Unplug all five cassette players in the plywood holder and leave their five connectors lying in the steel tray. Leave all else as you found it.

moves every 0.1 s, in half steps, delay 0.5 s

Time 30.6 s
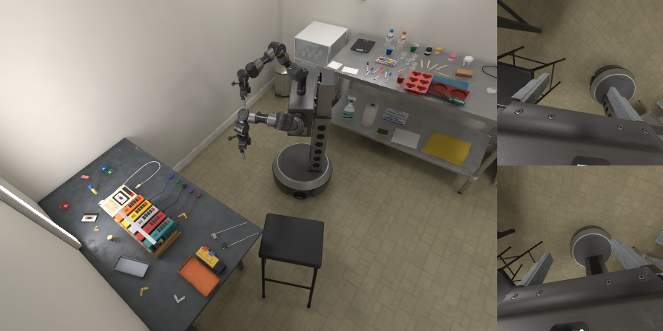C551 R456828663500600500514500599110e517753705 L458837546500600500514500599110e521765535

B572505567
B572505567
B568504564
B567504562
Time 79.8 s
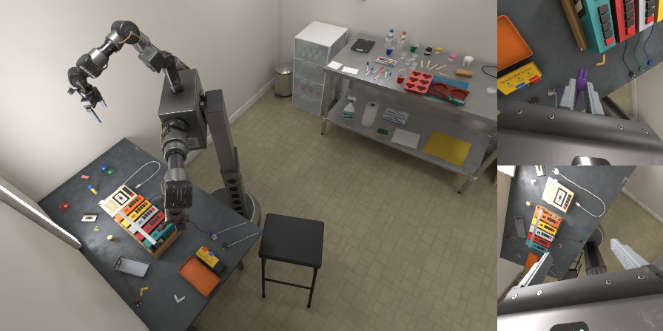C551 R289715519500600500491500600110e338640574 L375823416479594528479468592019e415701384

L452462440479524527500
L450466437476524526500
L447468430474524525500
L444472424473522523500
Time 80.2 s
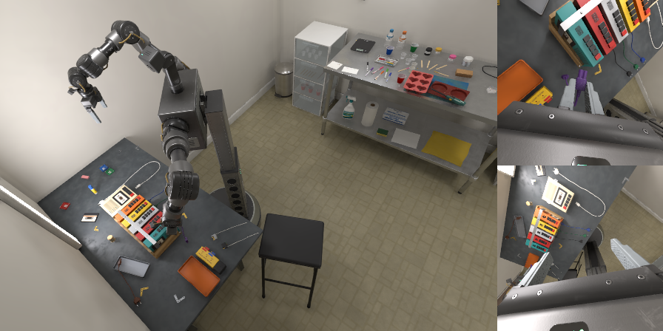C551 R289715519500600500491500600110e338640574 L367812407466590527504472596019e421693388

L443476416472522521500
L440480409470520520500
L438482400468520521500
L441488397467516519500
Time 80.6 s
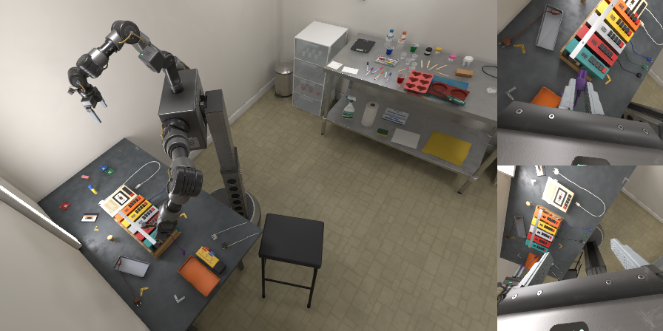C551 R289715519500600500491500600110e338640574 L358804395454586522525488596019e423691390

L443494392468514516500
L447502390468512512500
L447512390469510509500
L447528396469506505500
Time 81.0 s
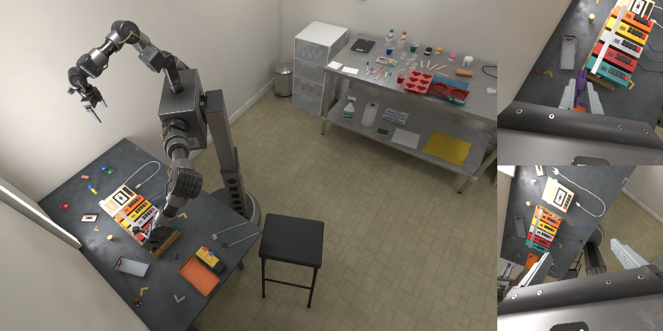C551 R289715519500600500491500600110e338640574 L347799379445582514540511591018e422693388

L446548408472506501500
L448572451481510496500
L446590498490516491500
L443590543498520490500
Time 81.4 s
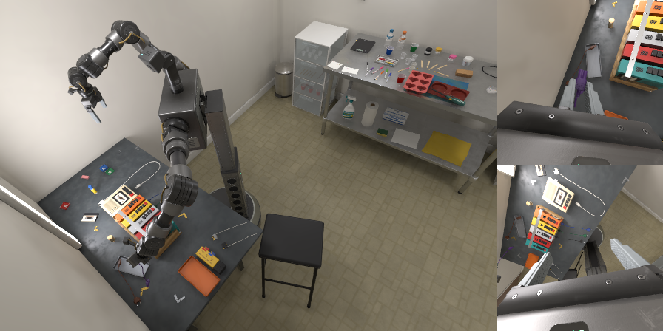C551 R289715519500600500491500600110e338640574 L335798358437578503547535581018e416699384

L436578568504522489500
L433566580505524491500
L433562586505526491500
L434564584504526489500
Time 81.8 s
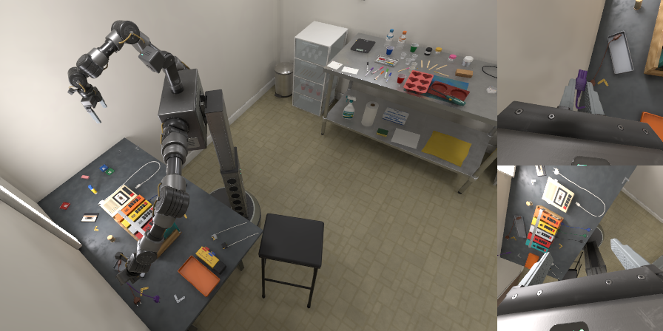C551 R289715519500600500491500600110e338640574 L325806340436576494551549571018e405711380

L435568579501526488500
L437576574498526486500
L439582571495526485500
L443588565495524483500
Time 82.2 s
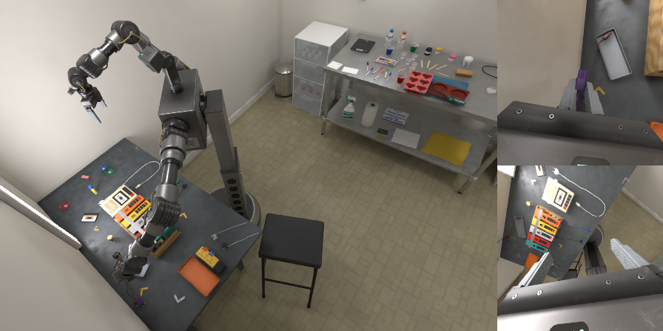C551 R289715519500600500491500600110e338640574 L313822351440580504564545562018e393724378

L446592561495524483500
L455592551495520485500
L465590540496514486500
L478584525498508490500
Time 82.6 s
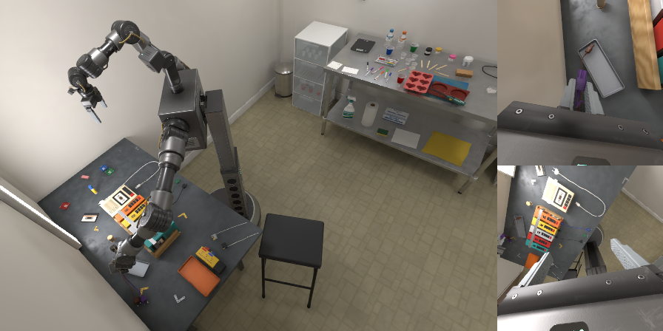C551 R289715519500600500491500600110e338640574 L300836366448584515578538550018e380737380

L487574515499504492500
L494560507
L496546506499500498510
L499528503498500501508
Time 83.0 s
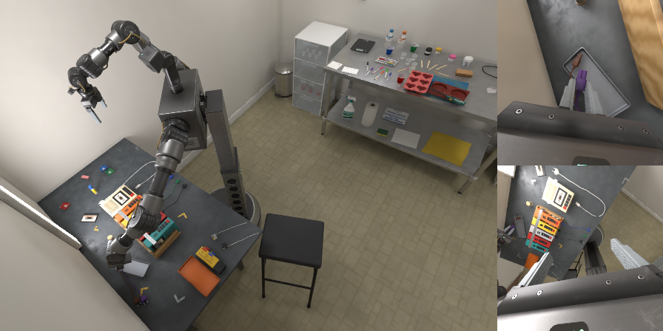C551 R289715519500600500491500600110e338640574 L289854378461590520589530535018e361752387

hold
hold
hold
hold
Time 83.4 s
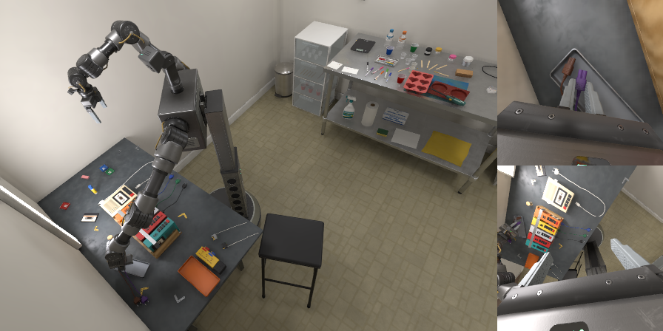C551 R289715519500600500491500600110e338640574 L285869382467592522591525531019e347764399

hold
hold
hold
L505484496500496500503
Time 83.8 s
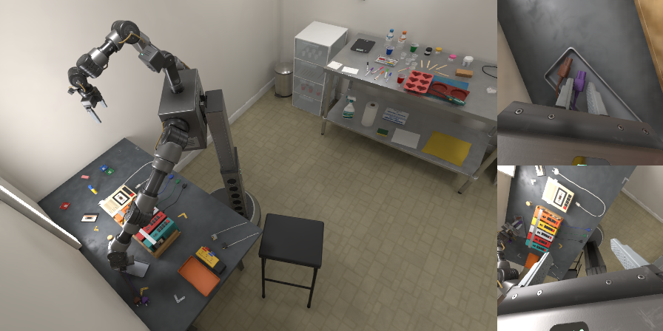C551 R289715519500600500491500600110e338640574 L285873383467592521591526531026e345767402

L510464493500494500505
L516440491499492503500
L517422495498490505500e568430432
L517408495494484507500e576420434
L517402499491478509504
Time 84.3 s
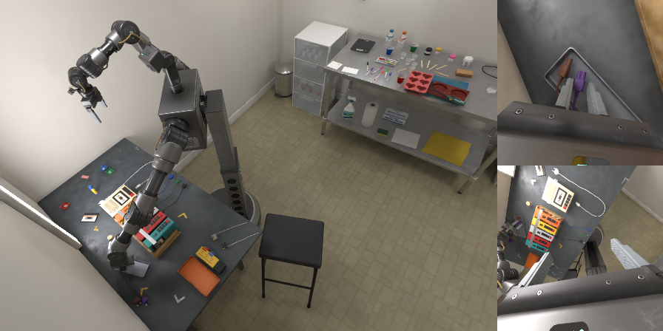C551 R289715519500600500491500600110e338640574 L285873383467592521591526531026e345767402

L515400504488474512500
L516402512487470515503
L521412532490466517500
L527424551493464518500
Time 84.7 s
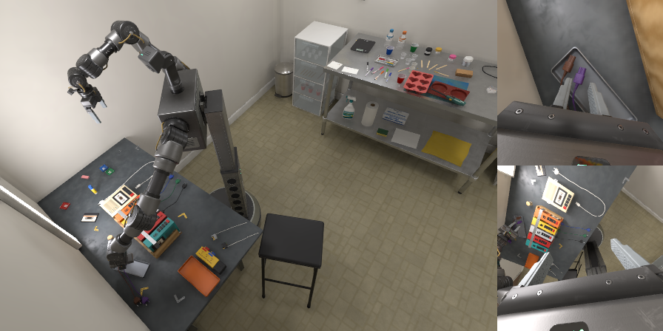C551 R289715519500600500491500600110e338640574 L288863381465592518589527536031e356758392

L533444570497464517500
L537462578501462517500
L537480582505460515500
L535490579506462515500
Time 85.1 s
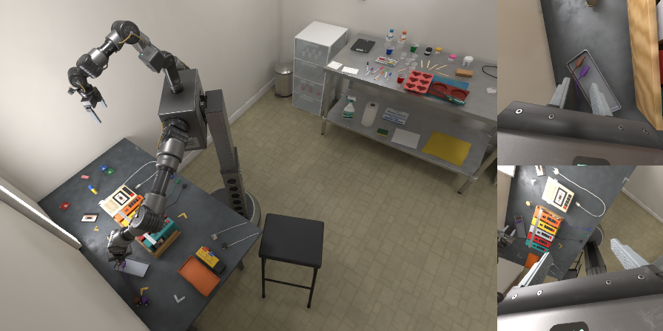C551 R289715519500600500491500600110e338640574 L291843381456590504580537548039e371743382

L533498575508462514500
L533500569510462513500
L529502566512462512500
L528502562512462512500
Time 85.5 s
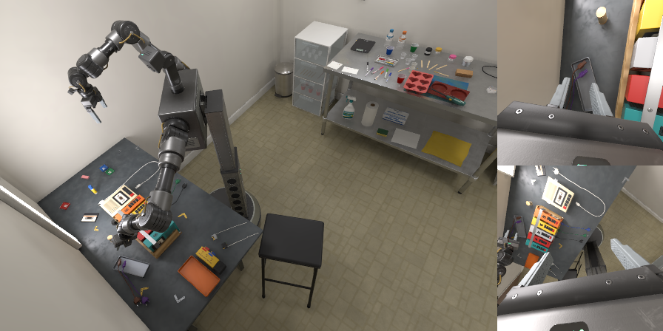C551 R289715519500600500491500600110e338640574 L297831393447584488560547565039e381736379

L525504561512462512500
L523504557514460511500e474546516
L520504555514462511500e472546517
L516504550514462511500e476550519
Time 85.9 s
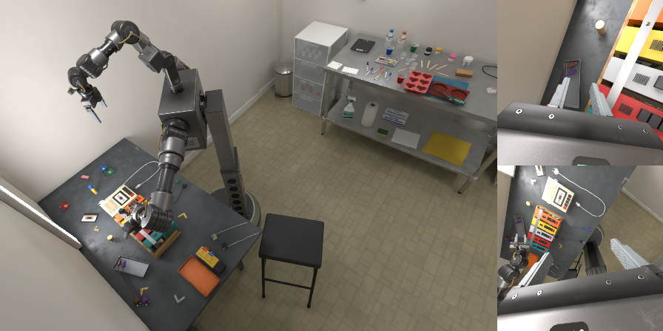C551 R289715519500600500491500600110e338640574 L304830408444579478536548580039e381739380

L514504546514462511500e486558524
L513504544515462509500e487558525
L513504544515462509500e484556527
L515504548515462509500e480554529
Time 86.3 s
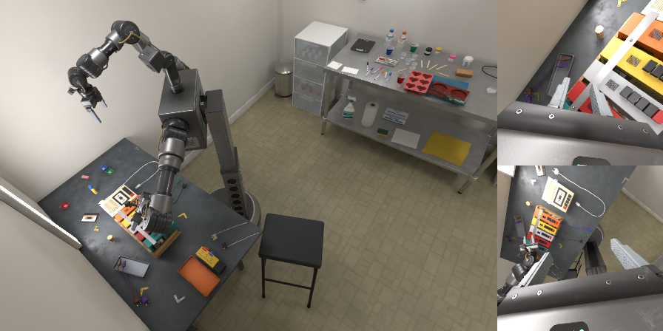C551 R289715519500600500491500600110e338640574 L309830420444577469509542590039e378747382

L514502551517464510500e479550531
L518504555518464507500
L520506561522464505500
L524506568524466505500
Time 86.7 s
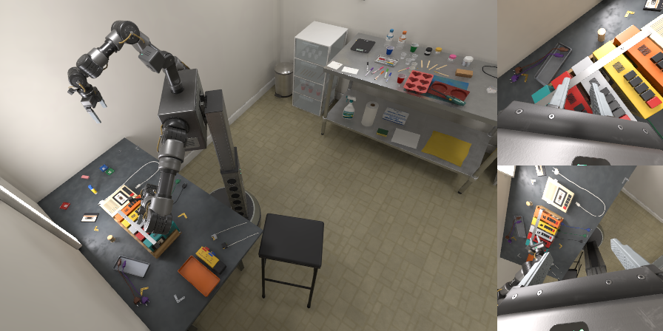C551 R289715519500600500491500600110e338640574 L312831429447576463482533593039e374758386

L535512579528470503500
L545522587530474500500
L557542584528476494500
L561562569523476492500
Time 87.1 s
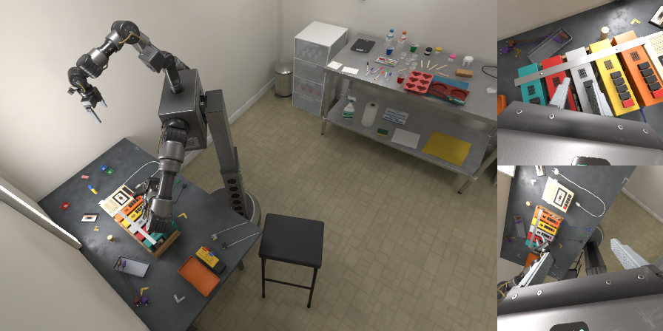C551 R289715519500600500491500600110e338640574 L315832439453578459457520588039e370768392

L548584540515472494500
L525594511505472498500
L501592487498478501500
L488580477493486503500
